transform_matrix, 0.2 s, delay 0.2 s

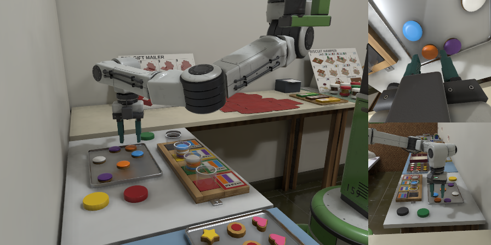R 810 -104 45, 0 0 -100, 99 -11 0, 44. Base. Camera 811 800 372, -19 -94 -30, -98 20 -1
matrix: 0.111 0.994 -0.001 0.810 0.994 -0.111 0.004 -0.104 0.004 -0.002 -1.000 0.045; gripper: 0.044
base: 0.000 0.000 0.000

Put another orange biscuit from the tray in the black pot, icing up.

matrix: 0.111 0.994 -0.002 0.810 0.994 -0.111 0.004 -0.103 0.003 -0.002 -1.000 0.022
